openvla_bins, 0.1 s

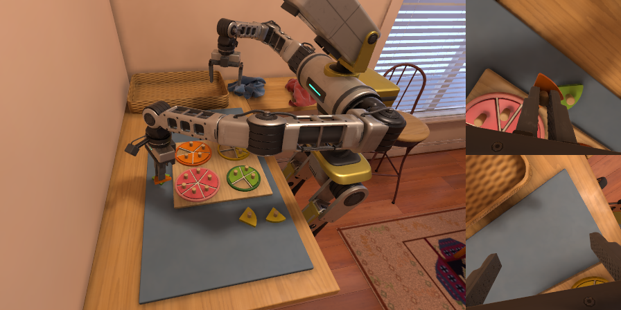R -32 -318 1078, -5 75 66, 99 14 -9, 110. L -226 59 782, -15 79 60, -59 -55 59, 11. Base. Camera 1497, 4 -75 -66

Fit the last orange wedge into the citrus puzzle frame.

128 128 128 128 128 128 255 132 114 143 128 129 129 1 128 128 128
